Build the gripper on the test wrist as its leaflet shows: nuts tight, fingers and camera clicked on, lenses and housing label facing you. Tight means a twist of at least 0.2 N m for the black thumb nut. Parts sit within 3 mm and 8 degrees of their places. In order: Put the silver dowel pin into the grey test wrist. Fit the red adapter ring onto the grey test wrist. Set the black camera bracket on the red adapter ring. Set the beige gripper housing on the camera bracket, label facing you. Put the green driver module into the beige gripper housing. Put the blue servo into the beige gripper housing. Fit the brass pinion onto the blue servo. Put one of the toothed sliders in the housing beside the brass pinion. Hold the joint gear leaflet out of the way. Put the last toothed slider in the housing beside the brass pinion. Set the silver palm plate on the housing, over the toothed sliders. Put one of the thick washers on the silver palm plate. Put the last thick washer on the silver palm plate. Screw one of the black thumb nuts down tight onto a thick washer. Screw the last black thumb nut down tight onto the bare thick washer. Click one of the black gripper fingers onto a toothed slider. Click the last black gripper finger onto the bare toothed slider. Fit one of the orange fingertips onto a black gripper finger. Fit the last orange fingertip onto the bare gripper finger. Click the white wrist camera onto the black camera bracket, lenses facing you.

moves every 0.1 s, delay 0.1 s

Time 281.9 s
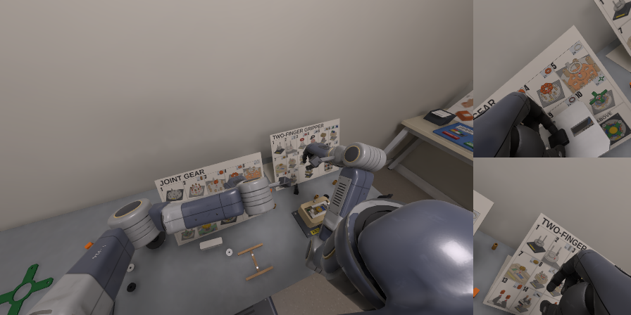C546 R570617356497599517483483597005t515533624i516562625m506544574r490540566l478539560e563630276 L504626323500600500534500406009t515471624i515439626m507455563r490457556l478458551e438596288 E480546

B493487500
B488477499
B483468499
B478460499
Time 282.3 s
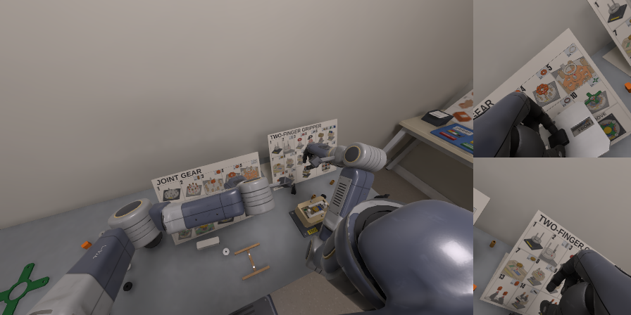C546 R571616355497599517483483597005t515533624i516562625m506544574r490540566l478539560e565630276 L505626323500600500534500406009t515471624i515439626m507455563r490457556l478458551e441596288 E480546

B475454499
B472449499
B470445498
B469443498
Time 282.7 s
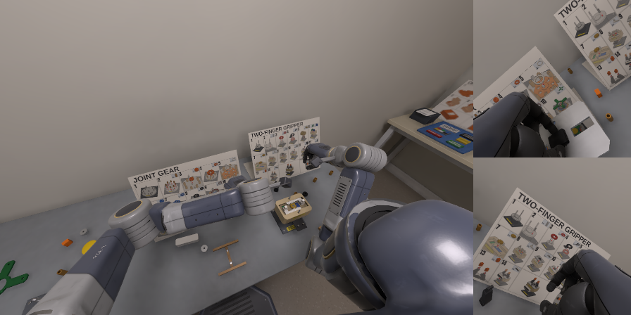C546 R571617355497599517483483597005t515533624i516562625m506544574r490540566l478539560e563630276 L504626323500600500534500406009t515471624i515439626m507455563r490457556l478458551e439596288 E480546

B470442499
B470443499
B471446498
B473451498
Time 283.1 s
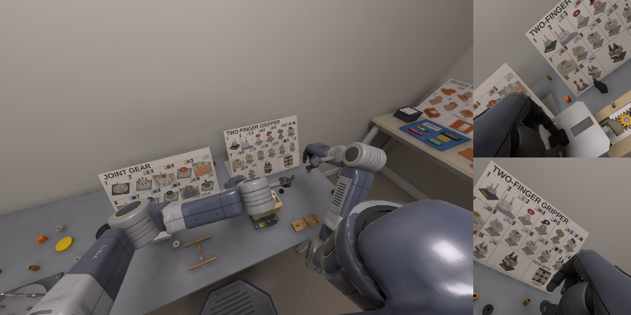C546 R570617356497599517483483597005t515533624i516562625m506544574r490540566l478539560e562630276 L504626323500600500534500406009t515471624i515439626m507455563r490457556l478458551e438596288 E480546

B476457499
B480464499
B485471499
B490480500
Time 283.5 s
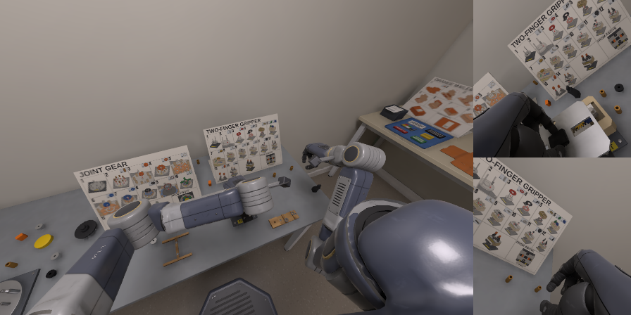C546 R569617356496598517483483597005t515533624i516562625m506544574r490540566l478539560e561630277 L503626323500600500534501406009t515471624i515439626m507455563r490457556l478458551e437596288 E480546

B494490500
hold
hold
hold
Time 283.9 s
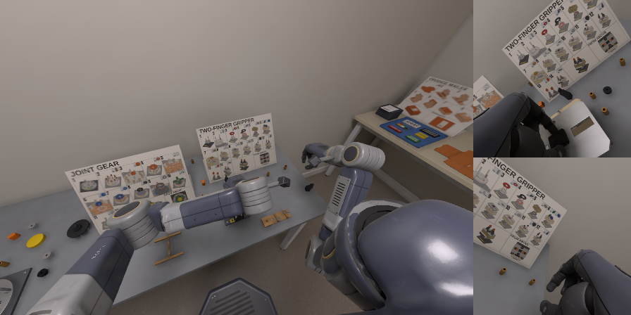C546 R569617356497599517483483597005t515533624i516562625m506544574r490540566l478539560e561630276 L503626323500600500534500406009t515471624i515439626m507455563r490457556l478458551e437596288 E480546

hold
L503499499
hold
hold
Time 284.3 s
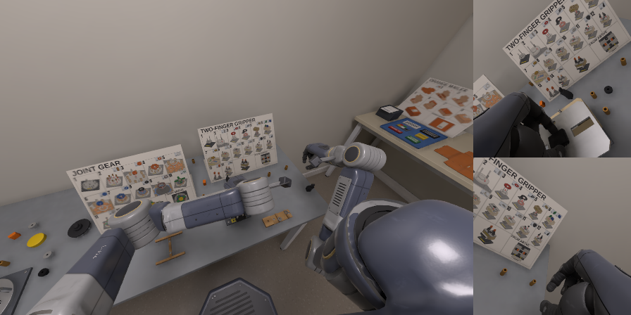C546 R570617356497599517483483597005t515533624i516562625m506544574r490540566l478539560e563630276 L504626323500600500534500406009t515471624i515439626m507455563r490457556l478458551e439596288 E480546

hold
hold
hold
L496503507
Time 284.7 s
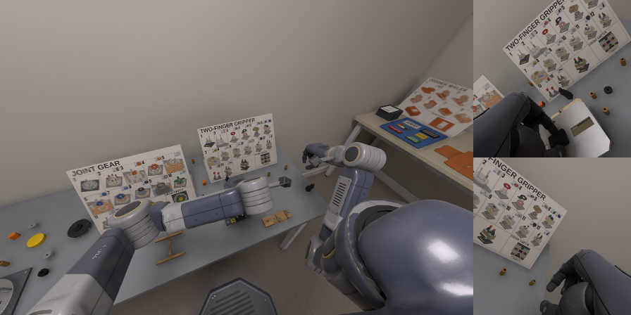C546 R570617356497599517483483597005t515533624i516562625m506544574r490540566l478539560e563630276 L504626323500600500534500406009t515471624i515439626m507455563r490457556l478458551e438596288 E480546

L491508516
L486512524
L483515528
L486516522
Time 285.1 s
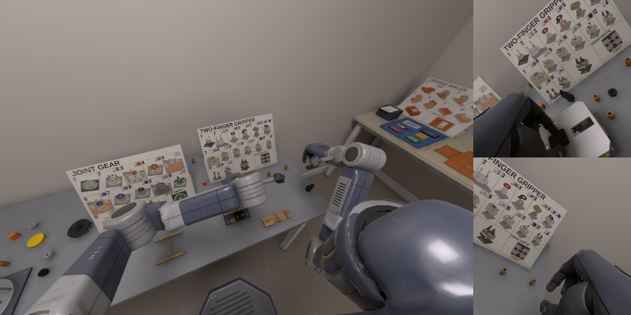C546 R570617356497599517483483597005t515533624i516562625m506544574r490540566l478539560e562630276 L500629330500600500535500406009t515471624i515439626m507455563r490457556l478458551e435596287 E480546

L491516514501499500500e494502498
L496513506e497502498
L499510501e498503498
L499506499
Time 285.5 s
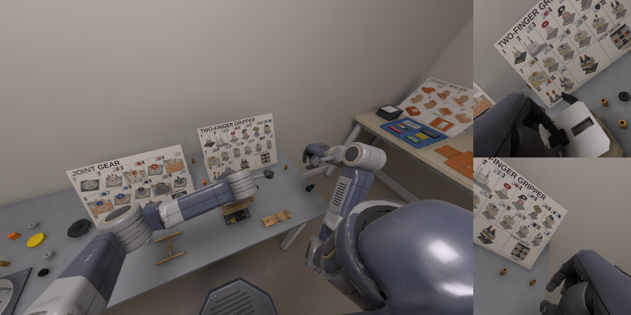C546 R570617355497599517483483597005t515533624i516562625m506544574r490540566l478539560e563630276 L497637337500600500535501406009t515471624i515439626m507455563r490457556l478458551e433598286 E480546

L499501499
hold
hold
hold
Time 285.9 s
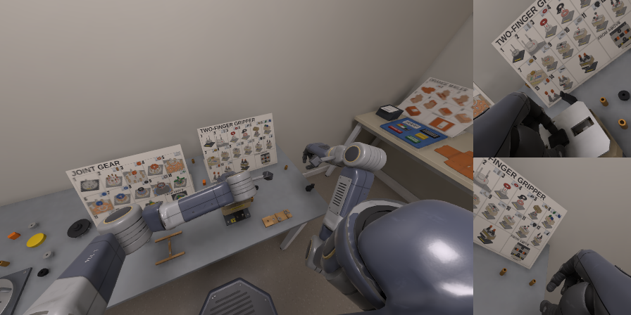C546 R570617355497599517483483597005t515533624i516562625m506544574r490540566l478539560e563630276 L496638338500600501535501406009t515471624i515439626m507455563r490457556l478458551e432598285 E480546

hold
L500498498
hold
hold
L500499499
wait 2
L500502498501500499500
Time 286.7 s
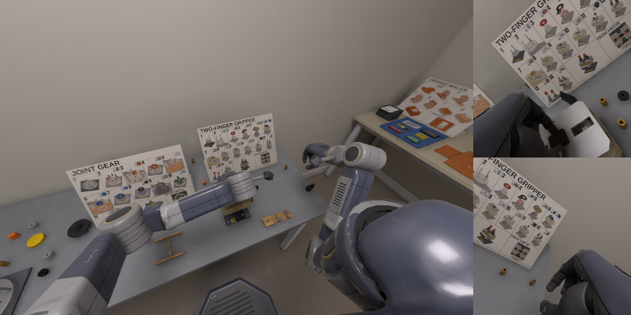C546 R570617355497599517483483597005t515533624i516562625m506544574r490540566l478539560e563630276 L497638337500600501535501406009t515471624i515439626m507455563r490457556l478458551e433598286 E480546

L500505497502500498500
L499506497502500499500
L499505498
L499505499
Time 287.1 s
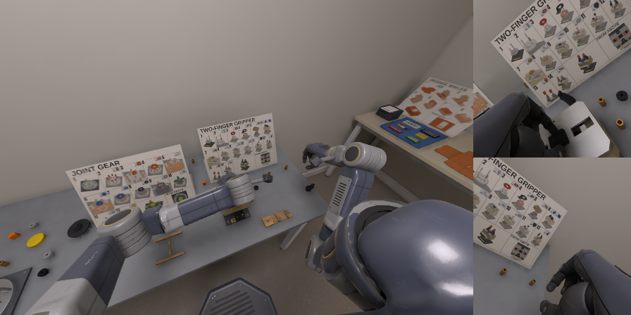C546 R570617355497599517483483597005t515533624i516562625m506544574r490540566l478539560e563630276 L497640337501600503535502406009t515471624i515439626m507455563r490457556l478458551e432600284 E480546

L499504499
hold
hold
hold
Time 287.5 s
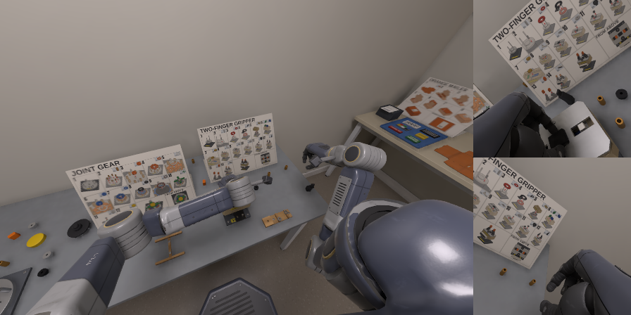C546 R570617355497599517483483597005t515533624i516562625m506544574r490540566l478539560e563630276 L497642337501600503535502406008t515471624i515439626m507455563r490457556l478458551e432601284 E480546

L499501499
L499503500
L499503500
L500503499
L500502498
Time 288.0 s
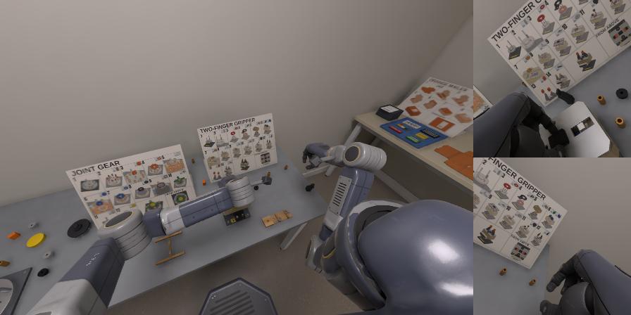C546 R570617355497599517483483597005t515533624i516562625m506544574r490540566l478539560e563630276 L497643337501600503535502406009t515471624i515439626m507455563r490457556l478458551e432601283 E480546

L501502496
L500503497
hold
L499500499
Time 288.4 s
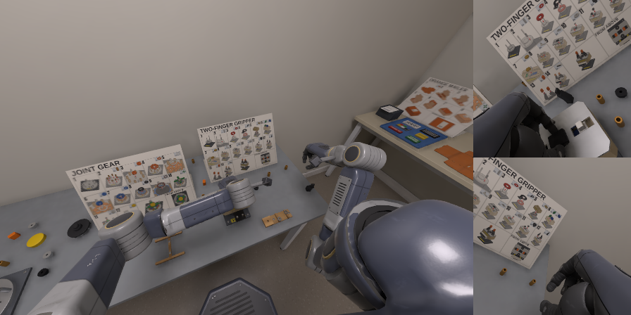C546 R570617356497599517483483597005t515533624i516562625m506544574r490540566l478539560e563630276 L497644337501600503535502406008t515471624i515439626m507455563r490457556l478458551e432602283 E480546

hold
hold
hold
hold
hold
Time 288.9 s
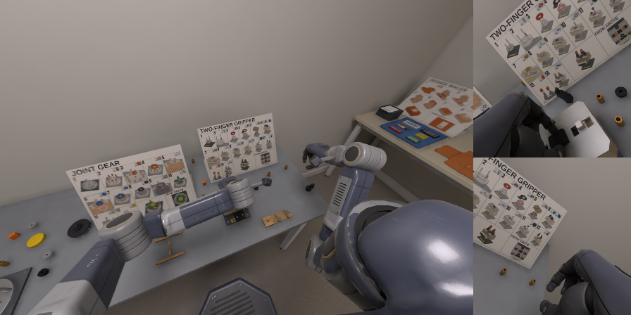C546 R570617355497599517483483597005t515533624i516562625m506544574r490540566l478539560e563630276 L497645337501600503535502406008t515471624i515439626m507455563r490457556l478458551e432602283 E480546

L500500499t501492498i501507498
Lt500501500i500501500
Lt500502500i500499500
L499499498t500503500i500497500
Lt500503500i500496500
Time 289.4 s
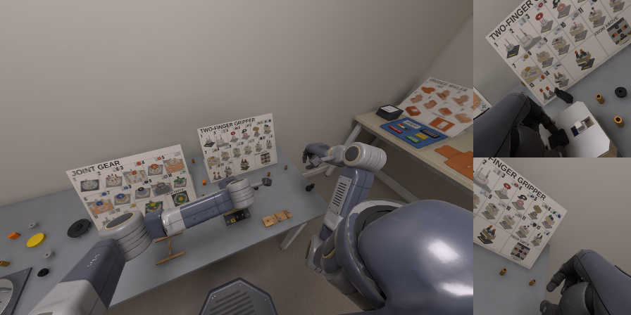C546 R570617355497599517483483597005t515533624i516562625m506544574r490540566l478539560e563630276 L497645337501600503535502406011t515472624i515438626m507455563r490457556l478458551e432602283 E480546

Lt500503500
Lt500501500i499496500m500500502r500501502l500501501
Lm500503504r500500504l500500503
Lt500499500i500498499m500503504l500500503
